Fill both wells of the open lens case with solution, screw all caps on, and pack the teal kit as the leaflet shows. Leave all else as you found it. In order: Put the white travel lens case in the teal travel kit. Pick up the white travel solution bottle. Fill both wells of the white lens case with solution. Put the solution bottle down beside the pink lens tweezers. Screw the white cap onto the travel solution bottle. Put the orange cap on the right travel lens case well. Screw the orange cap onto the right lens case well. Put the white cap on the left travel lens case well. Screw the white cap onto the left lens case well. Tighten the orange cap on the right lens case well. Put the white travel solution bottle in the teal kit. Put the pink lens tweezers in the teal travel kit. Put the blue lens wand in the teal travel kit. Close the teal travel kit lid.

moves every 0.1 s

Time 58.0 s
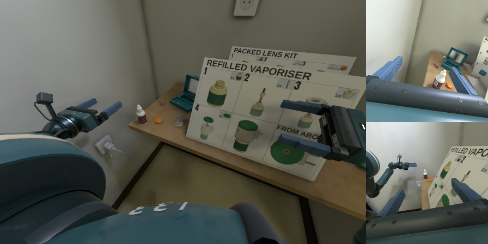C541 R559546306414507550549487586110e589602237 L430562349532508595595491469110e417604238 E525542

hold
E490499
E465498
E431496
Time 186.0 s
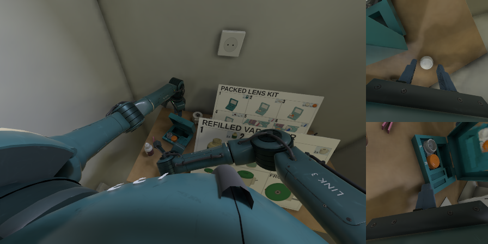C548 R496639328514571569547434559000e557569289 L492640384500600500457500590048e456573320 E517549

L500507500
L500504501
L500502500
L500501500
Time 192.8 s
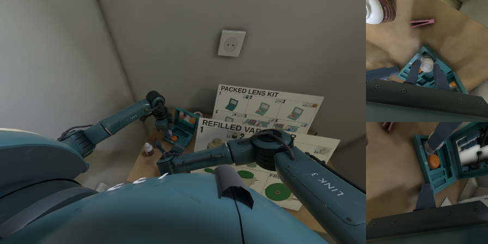C548 R496639328514571569547434559000e557568289 L481633348518598498505501600031e414586301 E517549

L499506500500500494500
L500504500500500497500
hold
L503501500
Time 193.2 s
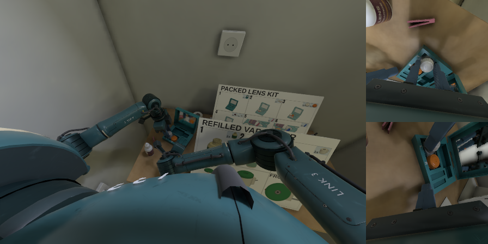C548 R496639328514571569547434559000e557568289 L481635348524597498505501600031e413587299 E517549

L504500500500500501500
L503501500501500505500
L502502500501500510500
L501503500501500515500
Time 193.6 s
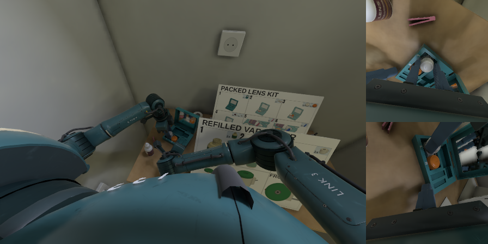C548 R496639328514571569547434559000e557568289 L483636347517599498505501600031e416587301 E517549

L501503500501500516500
L501502500501500510500
L500501500500500504500
L500500500
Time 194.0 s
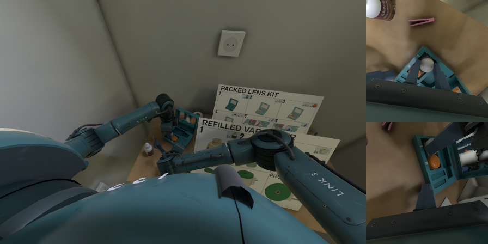C548 R496639328514571569547434559000e556568289 L483636347501600499505501600031e421586305 E517549

hold
hold
hold
hold
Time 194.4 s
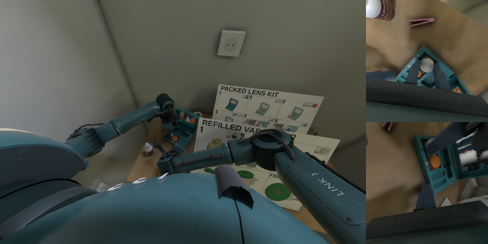C548 R496639328514571569547434559000e557568289 L483636348501600499505501600031e421586305 E517549

L500502500500500501500
L499503500
L499502500500500501500
L499502500500503501500
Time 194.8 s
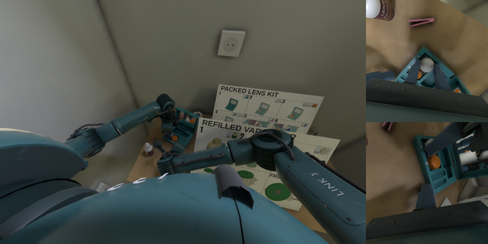C548 R496639328514571569547434559000e557568289 L483637348500600499506501600031e422587305 E517549

L500502500500519501500
L500502500500537500500
L499502499500546500500
L499502499500547501500
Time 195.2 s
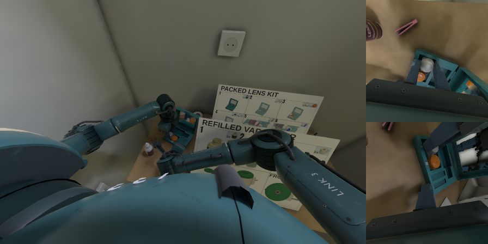C548 R496639328514571569547434559000e557568289 L483637348500600499540501592031e420584307 E517549

L499502499500547501500
L499502499499548501500
L499502499499548501500
L499502499500544501500
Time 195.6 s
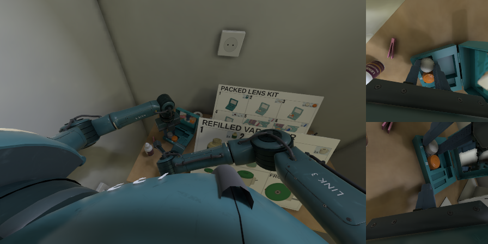C548 R496639328514571569547434559000e557569289 L483637348500600499593501538031e418579309 E517549

L499502500500528500500
L499502500500511501510
L499502500500503501509
hold
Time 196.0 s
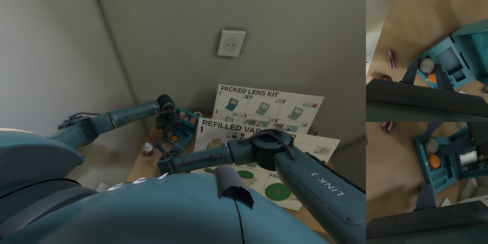C548 R496639327514571569547434559000e557568289 L482637347499600499599501514041e418578310 E517549

hold
L500500500500496500500
L500499500500476500500
L500499500500456500500
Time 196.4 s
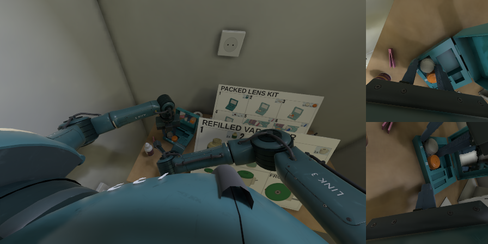C548 R496639328514571569547434559000e557568289 L482637348499600499596501527040e418579310 E517549

L500499500500445500500
L500499500500443500500
L500499500501443500500
L500500500501447500500
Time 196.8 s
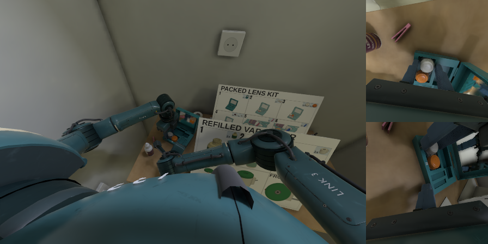C548 R496639328514571569547434559000e557568289 L482637348499600499555501583040e420583307 E517549

L500500500500466500500
hold
L500500500500498500500
L500500500500500500482
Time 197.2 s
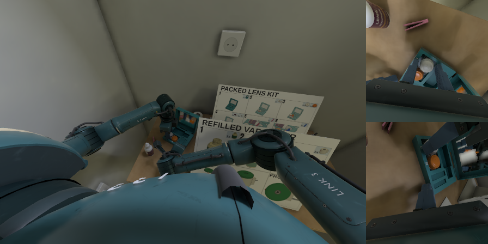C548 R496639328514571569547434559000e557568289 L482637347499600499518501598040e421585306 E517549

hold
hold
hold
L500500500500504500500
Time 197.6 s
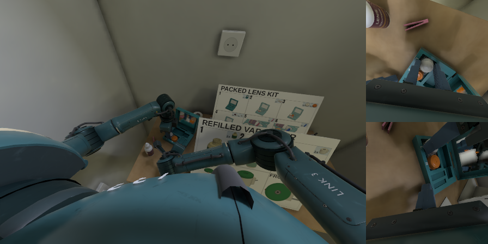C548 R496639328514571569547434559000e557568289 L482637348499600499518501598032e421585306 E517549

L500500500500523500500
L500500500500545500500
L500501499500555500500
L500501499500557500500
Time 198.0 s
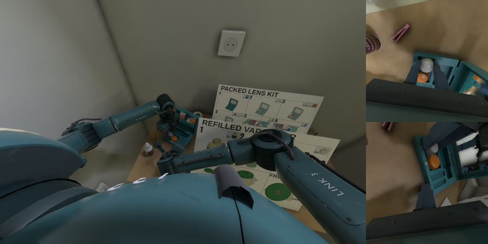C548 R496639328514571569547434559000e557568289 L482637348500600499565501576032e419582308 E517549

L500501499500557500500
L500501500499553501500
L500500500500534501500
L499500500500513500510
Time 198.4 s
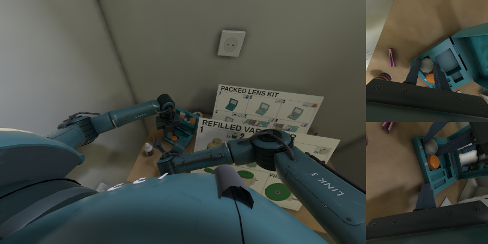C548 R496639327514571569547434559000e557568289 L482637348499600499599501515032e418578310 E517549

L499501500500502500509
hold
hold
L500499500500496500500
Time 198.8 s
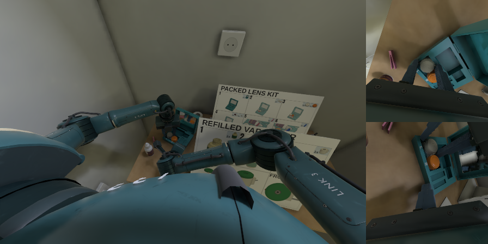C548 R496639328514571569547434559000e557568289 L482637347499600499599501514041e418578310 E517549

L500499500500477500500
L500500500500456500500e504512493
L500500500500445500500
L501500500501443500500
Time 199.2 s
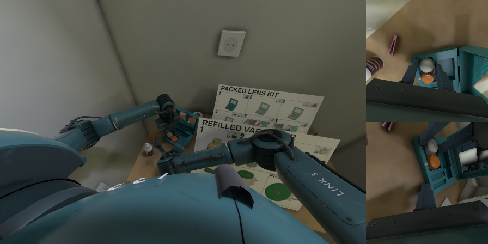C548 R496639328514571569547434559000e557568289 L482637347499600499578501562041e419581308 E517549

L500500500501443500500
L500500500500447500500
L500500500500466500500
L500500500500487500500
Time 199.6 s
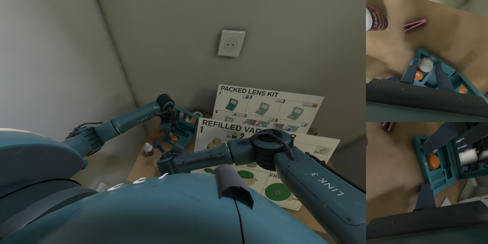C548 R496639328514571569547434559000e557568289 L482637347499600499520501598041e421586305 E517549

hold
L500500500500500500482
L500500500
hold
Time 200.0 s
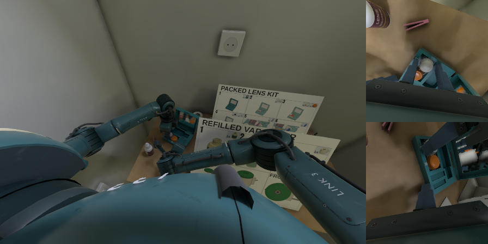C548 R496639328514571569547434559000e557568289 L482637347499600499517501598041e421586305 E517549

hold
hold
hold
hold
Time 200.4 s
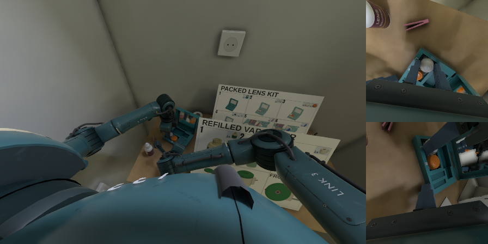C548 R496639328514571569547434559000e557568289 L482637347499600499518501598032e421586305 E517549

hold
L500500500500504500500
L500500500500524500500
L500500500500545500500
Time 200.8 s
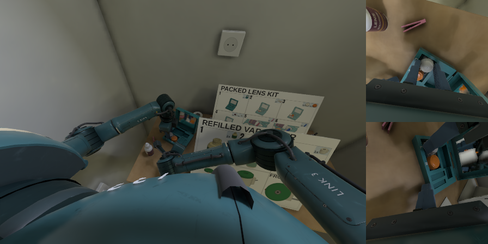C548 R496639328514571569547434559000e557568289 L482637347499600499531501595032e421585306 E517549

L500501500500555500500
L500501500499556500500
L500501499499557501500
L499501500500553501500
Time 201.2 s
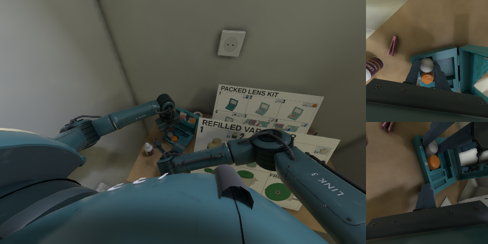C548 R496639328514571569547434559000e557568289 L482637348500600499591501542032e419580309 E517549

L499501500500534500500
L499501500500513500510
L499501499500502500509
L500500500
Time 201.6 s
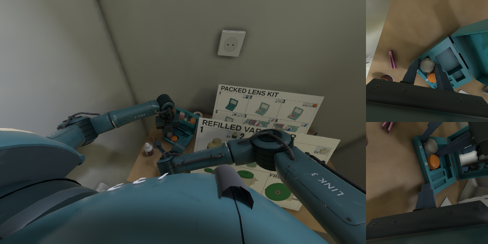C548 R496639327514571569547434559000e557568289 L482637347500600499599500513041e418578310 E517549

hold
L501499500500496500500
L500500500500477500500
L500500500500456500500
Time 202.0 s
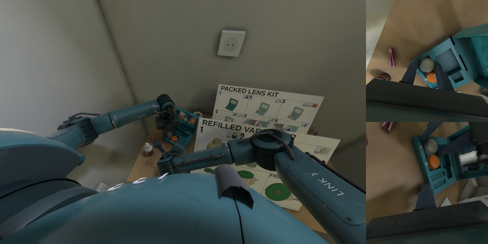C548 R496639328514571569547434559000e557568289 L482637347500600499596500527041e418579310 E517549

L500500500500445500500
L500500500500443500500
L500499500500443500500
L500500501501447500500
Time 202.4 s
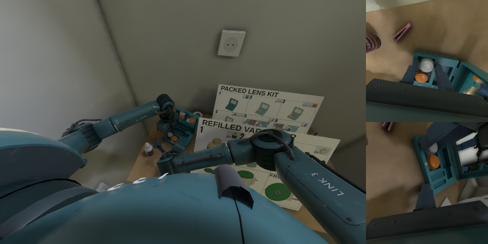C548 R496639328514571569547434559000e557568289 L482637347500600499555501583041e420583307 E517549

L500500500500466500500
L500500500500487500500
hold
L500500500500500500482
